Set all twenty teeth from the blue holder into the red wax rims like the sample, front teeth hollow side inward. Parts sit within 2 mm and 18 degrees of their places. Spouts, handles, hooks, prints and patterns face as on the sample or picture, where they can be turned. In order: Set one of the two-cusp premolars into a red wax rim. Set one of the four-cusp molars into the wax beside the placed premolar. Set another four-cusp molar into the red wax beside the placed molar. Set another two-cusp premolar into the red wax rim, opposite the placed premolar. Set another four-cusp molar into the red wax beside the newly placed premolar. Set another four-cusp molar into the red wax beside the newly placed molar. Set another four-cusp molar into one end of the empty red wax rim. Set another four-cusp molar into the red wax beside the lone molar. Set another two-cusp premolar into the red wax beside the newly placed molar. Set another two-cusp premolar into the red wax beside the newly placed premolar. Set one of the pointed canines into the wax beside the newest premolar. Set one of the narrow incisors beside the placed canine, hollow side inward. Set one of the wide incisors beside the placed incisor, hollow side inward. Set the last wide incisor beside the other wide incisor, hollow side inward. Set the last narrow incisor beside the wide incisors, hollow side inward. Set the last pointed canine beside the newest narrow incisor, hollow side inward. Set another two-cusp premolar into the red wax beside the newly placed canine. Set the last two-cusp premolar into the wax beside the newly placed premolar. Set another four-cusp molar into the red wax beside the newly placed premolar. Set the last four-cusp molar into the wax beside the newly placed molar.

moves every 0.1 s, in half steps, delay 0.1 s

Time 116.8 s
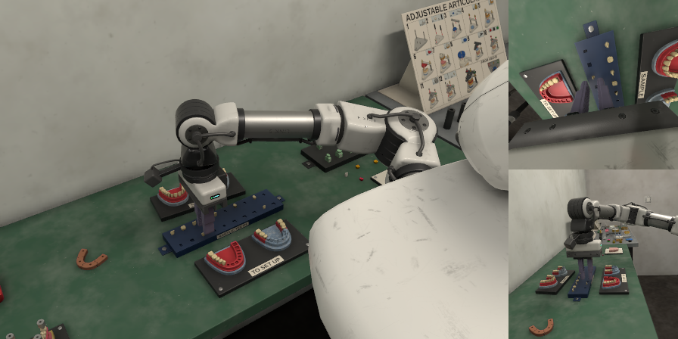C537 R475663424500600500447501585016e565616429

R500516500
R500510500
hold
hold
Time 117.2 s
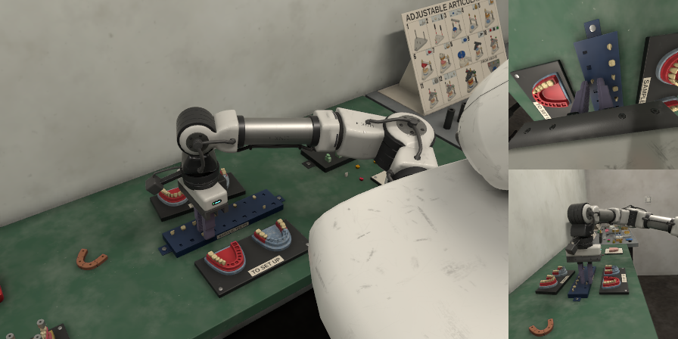C537 R475666424500600500445501583016e565619430

hold
R500500500500500500484
hold
hold
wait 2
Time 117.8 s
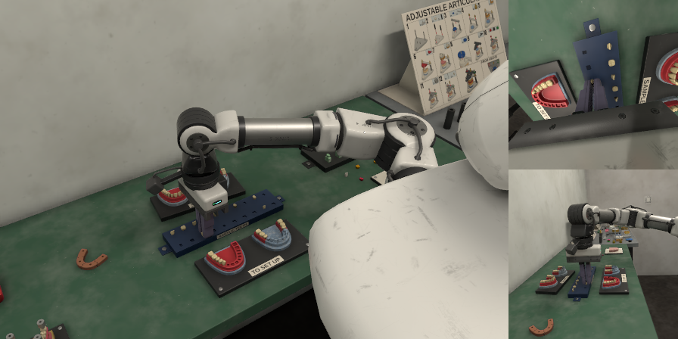C537 R475667424500600500445500583004e565619430

hold
R501496498
R501488498
R501478496500506500500
R505466491500518500500
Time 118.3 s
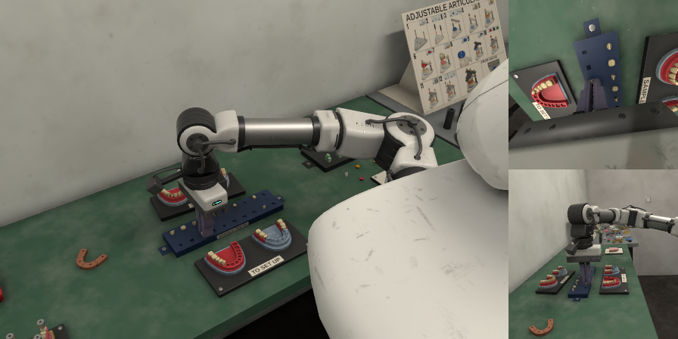C537 R475666424500600500445500584004e565618430

R513452477499528502500
R523456463500530500500
R527478458500530500500
R528488452498530499500
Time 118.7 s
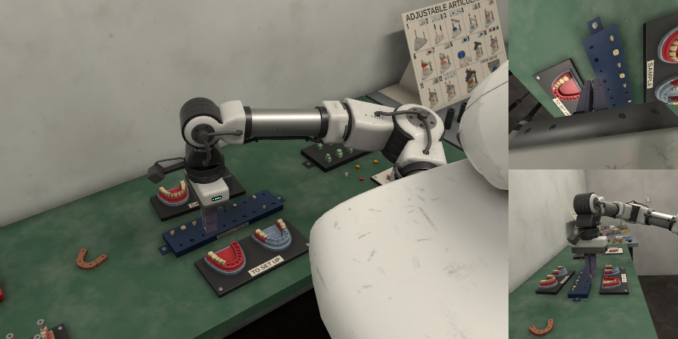C537 R478659419500600500461500592004e567614429

R529494450498532499500
R529500450500530500500
R528504452500530500500
R528506452500530500500
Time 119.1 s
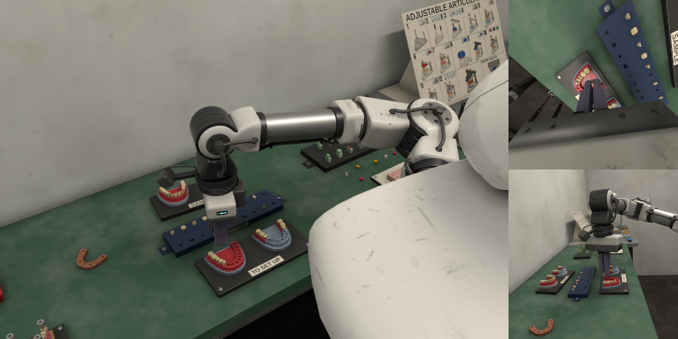C537 R484658409500600500483500598004e572610427

R524508459498530499500
R516510471498530499500
R508510486500524500500
R504506495500512500500
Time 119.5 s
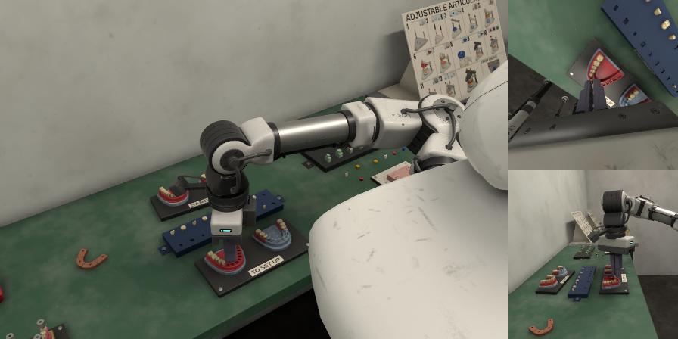C537 R488660401500600500504500600004e576608426

hold
hold
hold
R498508501
R498516501
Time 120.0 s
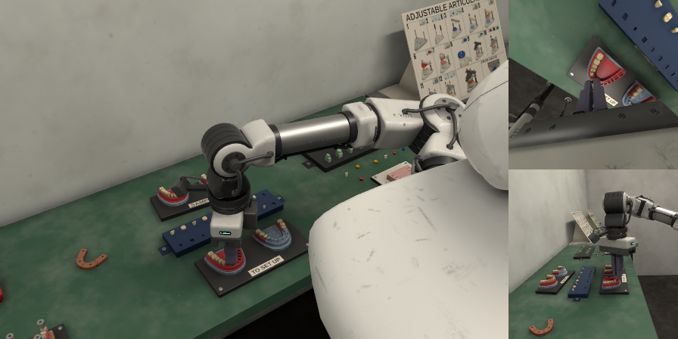C537 R488660401500600500507500600004e576607425

R500516500
R500512500
R500510500
R500510500
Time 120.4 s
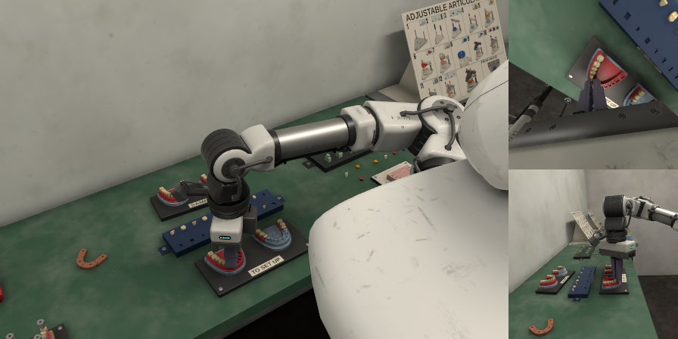C537 R488663401500600500507500600004e576608426

R500518500
R500524500
R500526500
hold
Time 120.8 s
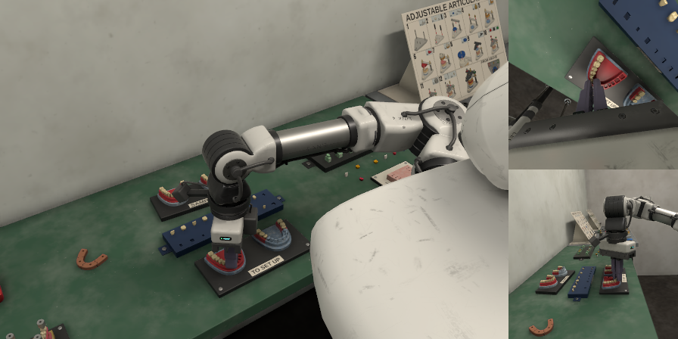C537 R488663401499600501507500600004e576609426

hold
R500524500
R500528500
R500530500
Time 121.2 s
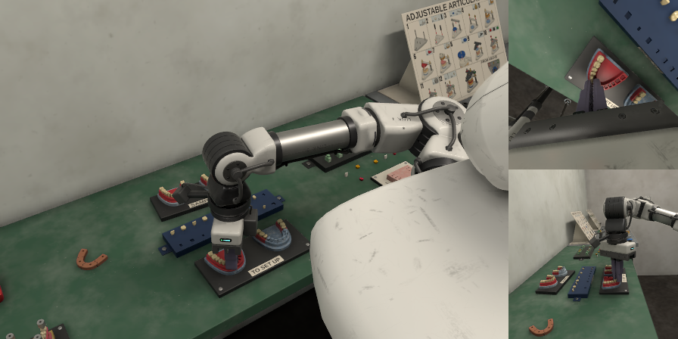C537 R488664401499600501507500600003e576609426

hold
hold
R500516500
R500504500499500498513
R500500500499500498500
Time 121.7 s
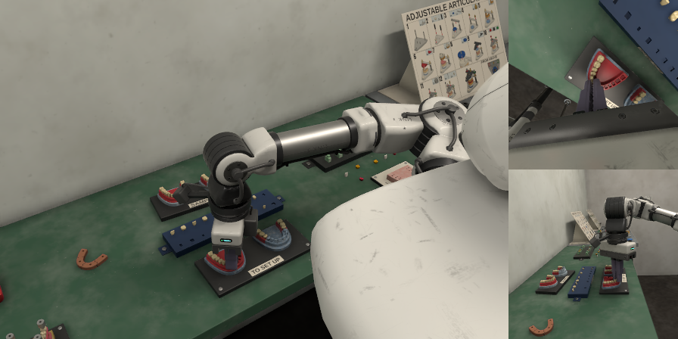C537 R488664401499600501507499600003e576609426

hold
hold
hold
hold
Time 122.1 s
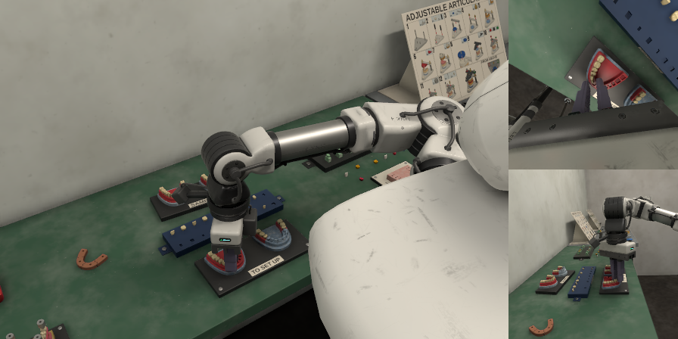C537 R488664401500600500507500600016e576609426

R500498500
R500490500
R498480501500498500500e498496499
R495476505500490500500e491502502
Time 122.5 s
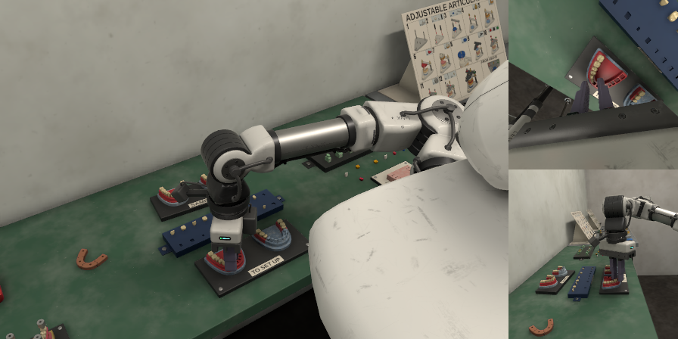C537 R488662401500600500507500600016e576608426

R487478511500480500500
R476484520500476500500
R464492531500474500500
R454496539500474500500
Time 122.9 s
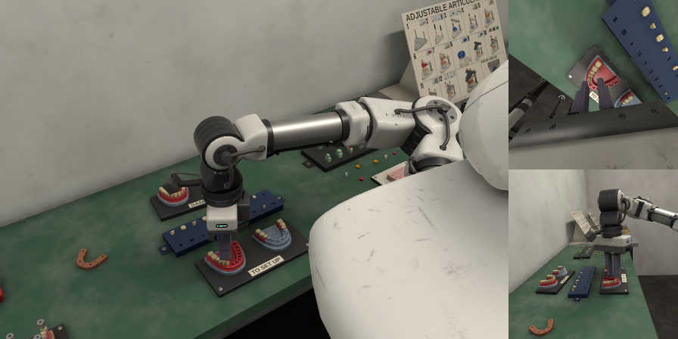C537 R485658404500600500493500600016e573609426

R448498543500474500500
R443498546500474500500
R443500546500474500500
R445504547502474501500
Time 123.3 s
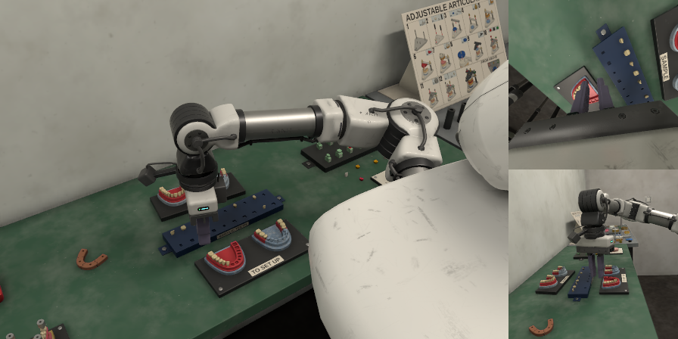C537 R474658413500600499475501597016e564611428

R445508547502474501500
R451514542502474501500
R457520535500474500500
R470524525500474500500
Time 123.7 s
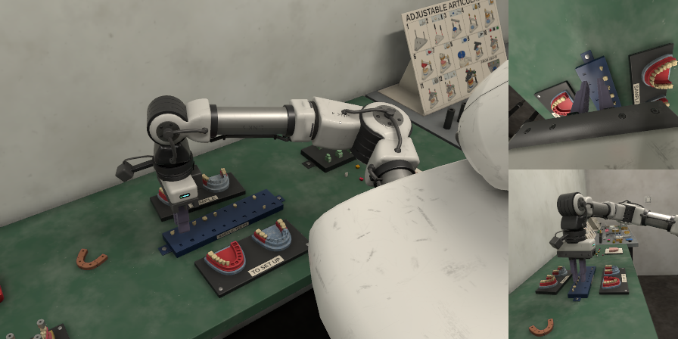C537 R463660422501600500457501590016e553613429

R481524515502476501500
R491524508501484502500
R498522501
R500518500
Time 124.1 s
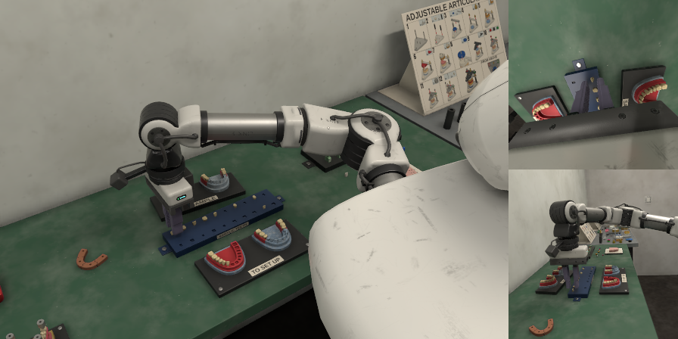C537 R459665425500600500444500583016e549616429

R500510500
hold
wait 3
R502500499
hold
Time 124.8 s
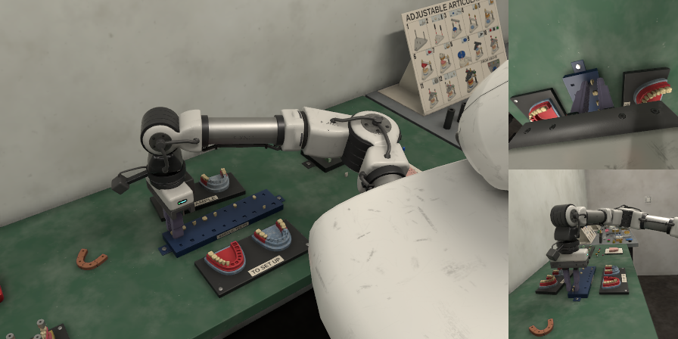C537 R459667425500600500445500583016e550618430

hold
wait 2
R498500501
hold
hold
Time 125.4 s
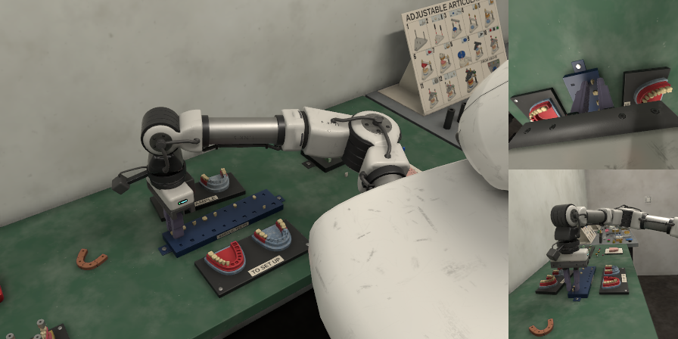C537 R459666425500600500445500583016e550618430

hold
R500500500500500500484
hold
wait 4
R500496500
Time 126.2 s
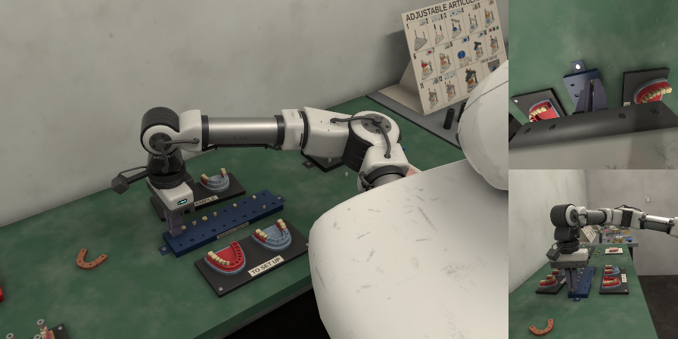C537 R459667425500600500444500583005e550618430

R500488500
R503478497500502500500
R508466494500506500500
R521452485500506500500
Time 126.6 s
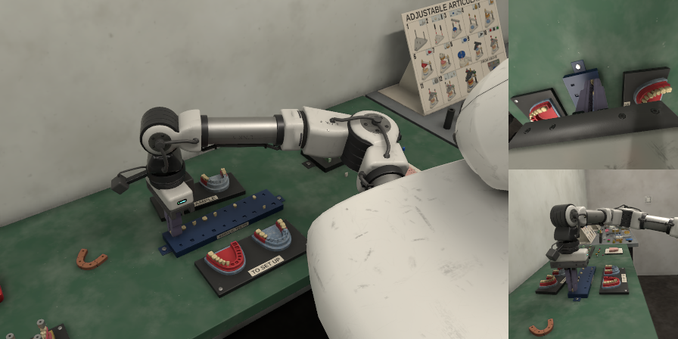C537 R459666425500600500445500584005e550617430

R535454473500508500500
R545478467498508499500
R553490459498508499500
R558494456498506499500
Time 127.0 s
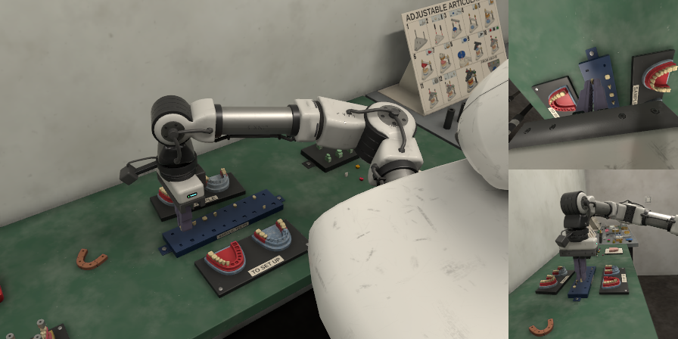C537 R467658419500600500450500587005e555613429

R561498455500506500500
R561502455501508498500
R559504454499508498500
R556504458498508499500
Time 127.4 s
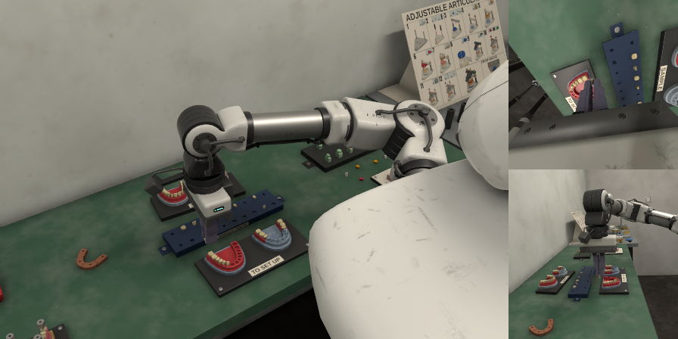C537 R479658410500600501455500589005e567612428

R550504462498508499500e543510496
R540506470500508500500e533506495
R524510480500506500500
R513510489500506500500
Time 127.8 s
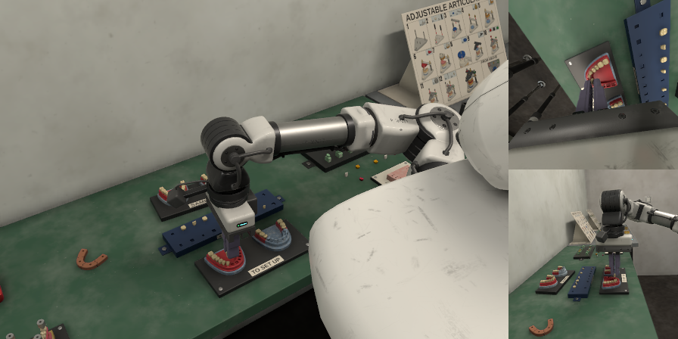C537 R489659403500600500460500592005e575612427

hold
hold
hold
R499508502
R499516502
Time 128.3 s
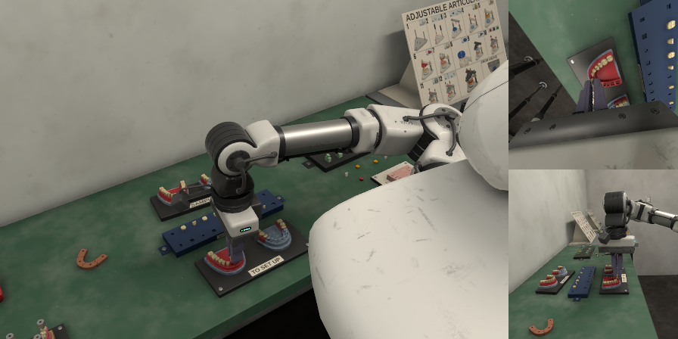C537 R490660402500600500462500592005e577613427

R500516500
R500512500
R500510500
R500512500
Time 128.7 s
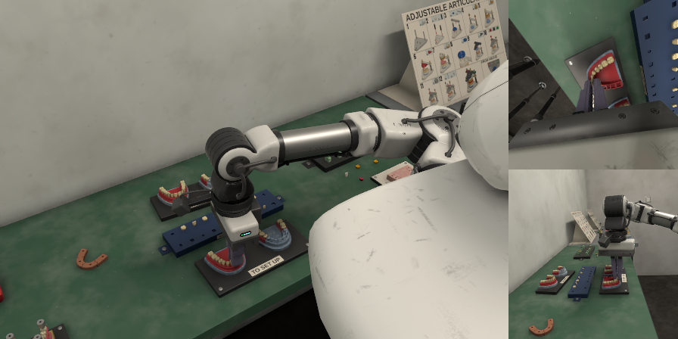C537 R490663402500600500462500592005e577614427

R500520500
R500528500
hold
hold
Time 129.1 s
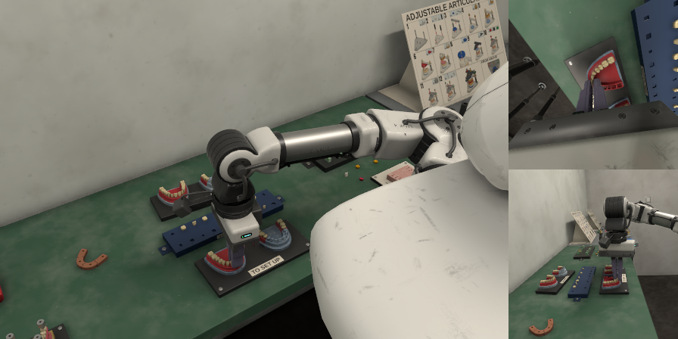C537 R490663402499600500462499592005e577614427

R500528500
R500532500
hold
hold
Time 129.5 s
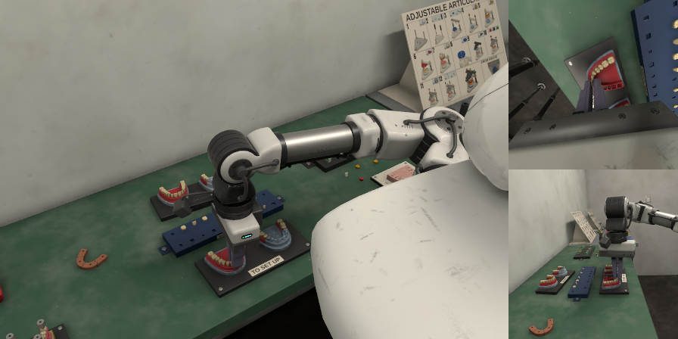C537 R490663402499600501462499592005e578614427

R500518500
R500504500497500497511
R500500500
hold
hold
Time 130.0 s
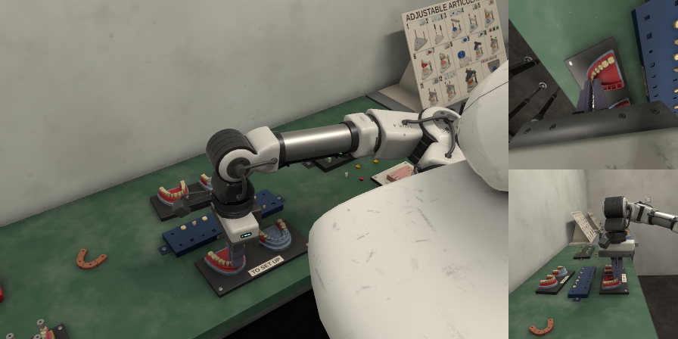C537 R490663402500600500462500592005e577614427

hold
hold
R500498500
R500490500
R499480502
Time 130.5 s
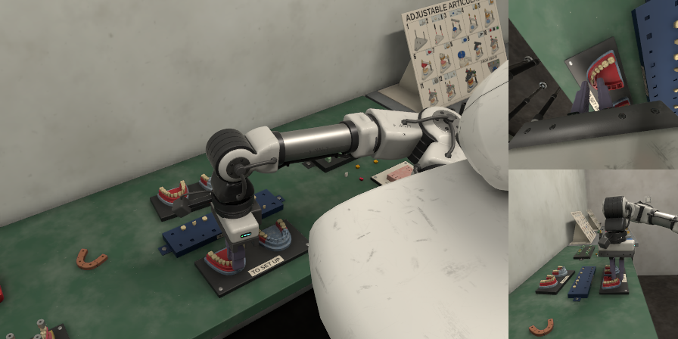C537 R490663402500600499462501592016e577614427

R496476505502496501500
R490478514502494501500
R482486528500492500500
R472494540498492499500
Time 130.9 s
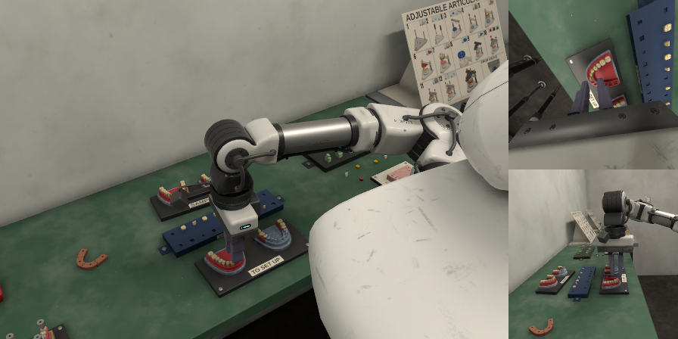C537 R489659403500600500460500591016e577612427

R465498548500492500500
R462498554500492500500
R463498556500494500500
R463500556502494501500
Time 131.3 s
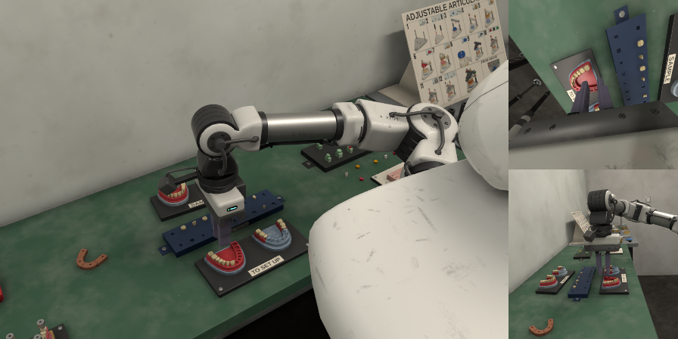C537 R482658413500600499454501589016e571613428

R461504556502492501500
R462508554500492500500
R464514552500492500500
R468518545502492501500
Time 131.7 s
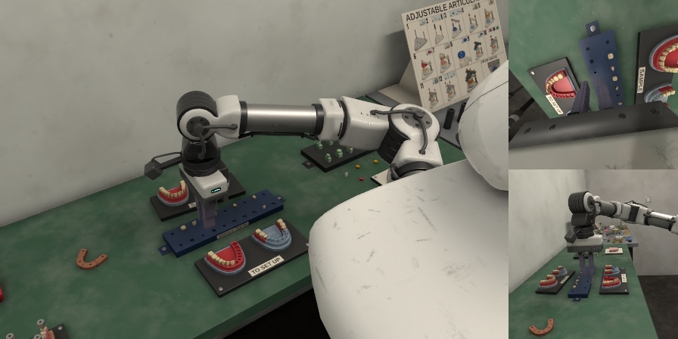C537 R475658424500600499450501586016e564614429

R477524531502492501500
R486526519500494500500
R493524509500496500500
R499522504
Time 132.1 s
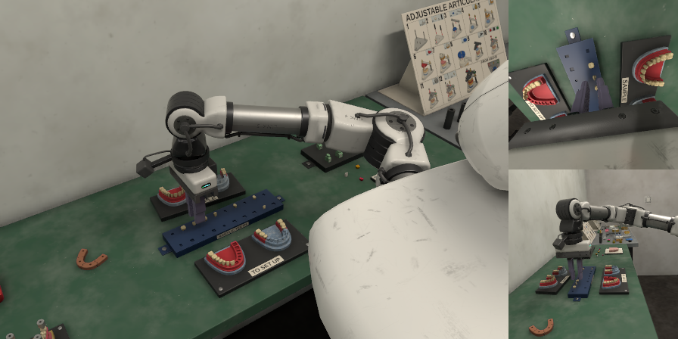C537 R469663431500600499445501584016e560617430

R500516500
R500510500
hold
hold
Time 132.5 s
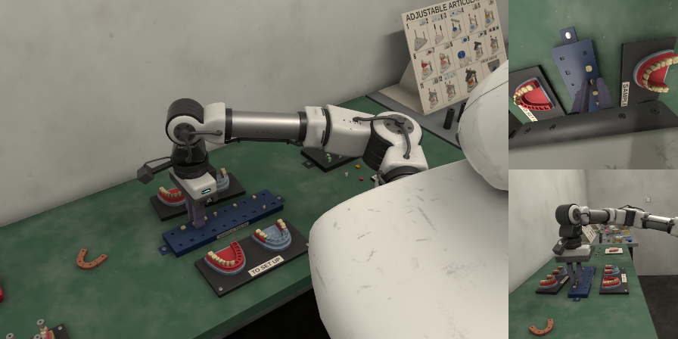C537 R469666432500600499444501583016e559618430

hold
R500500500500500500484
hold
hold
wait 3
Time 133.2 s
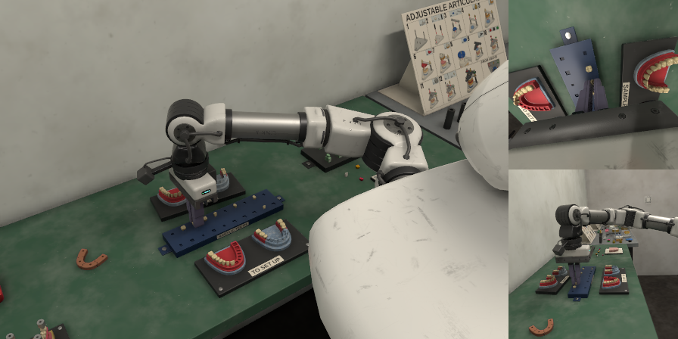C537 R469667432500600500445501583005e559618430

R500496500
R500488500
R503480497
R507474491500496500500
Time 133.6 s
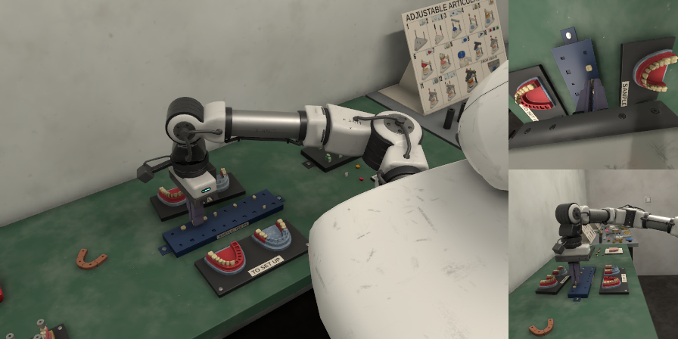C537 R469665432500600500445501583005e559618430

R516470482500492500500
R525470470500492500500
R533476457500492500500
R539486451500494500500e534500497
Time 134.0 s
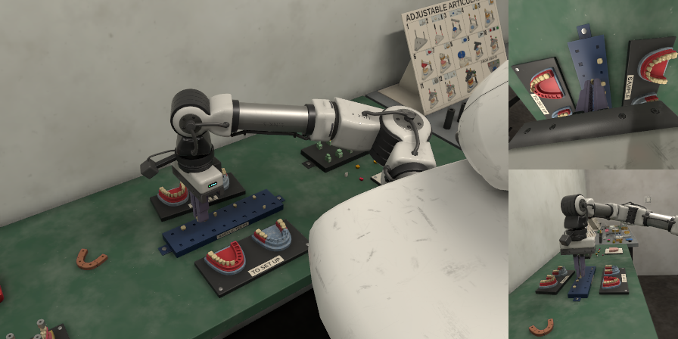C537 R473659427500600500441500581005e562615429

R540494449500494500500
R541498449498492499500
R542500448498492499500
R542502448500492500500
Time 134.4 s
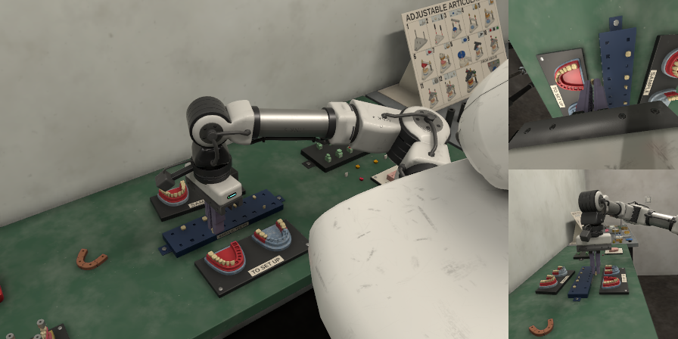C537 R482658416500600500436500577005e570615429

R539504451500492500500
R536504454498492499500
R529508463498494499500
R520510474500494500500
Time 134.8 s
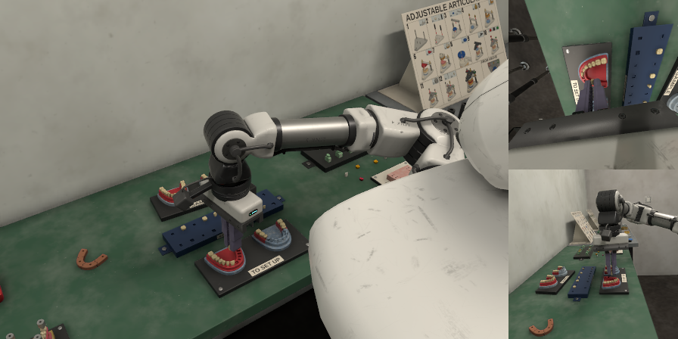C537 R490659407500600500432500574005e576615427

R510510486501494498500
R504506495
hold
hold
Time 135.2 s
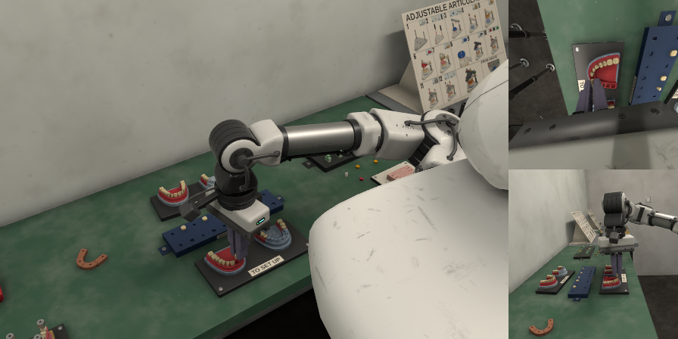C537 R492660404501600500430500572005e578616427

R500508500
R500514500
R500516500
R500512500
R500510500
